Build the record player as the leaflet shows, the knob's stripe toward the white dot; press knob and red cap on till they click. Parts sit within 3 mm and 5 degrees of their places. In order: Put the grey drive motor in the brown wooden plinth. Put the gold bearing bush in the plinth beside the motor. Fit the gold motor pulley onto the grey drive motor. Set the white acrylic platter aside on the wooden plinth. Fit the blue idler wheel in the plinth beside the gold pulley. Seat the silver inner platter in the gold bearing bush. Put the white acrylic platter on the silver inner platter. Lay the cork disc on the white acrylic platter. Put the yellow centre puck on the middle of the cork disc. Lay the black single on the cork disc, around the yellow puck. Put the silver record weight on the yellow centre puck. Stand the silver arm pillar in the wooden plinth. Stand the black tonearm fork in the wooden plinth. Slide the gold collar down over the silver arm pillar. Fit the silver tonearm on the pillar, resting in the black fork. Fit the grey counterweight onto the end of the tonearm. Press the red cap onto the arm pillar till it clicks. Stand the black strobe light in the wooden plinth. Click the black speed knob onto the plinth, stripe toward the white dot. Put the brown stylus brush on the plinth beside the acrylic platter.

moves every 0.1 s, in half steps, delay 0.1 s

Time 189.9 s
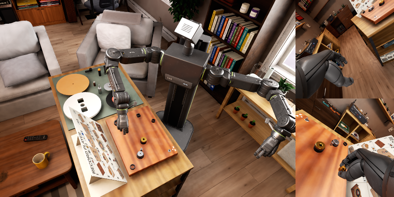C546 R484736409499600501518501402011t514526605i520549606m505550605r492536547l481536542e456675503 L661721376500600500573500568042t512488604i520433605m505433605r492466556l482467550e690685463

R588494383497460500500
R584496390497462500500
R576498403496464498500e593540403
R562512426496472498500
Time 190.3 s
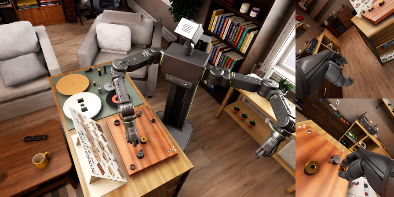C546 R497735392499600501536501407011t514526605i520549606m505550605r492536547l481536542e468681485 L661721376500600500573500568042t512488604i520433605m505433605r492466556l482467550e690685463

R542528451497482500500
R524534473
hold
Rt501511497i499493498m500497499
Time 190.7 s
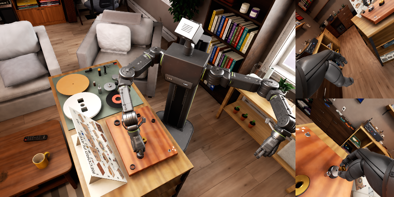C546 R505739382499600501548501412011t514526605i520549606m505550605r492536547l481536542e479686474 L661721376500600500573500568042t512488604i520433605m505433605r492466556l482467550e690685463

R501504501t500509497i499494498m500498499
R500500503
hold
hold
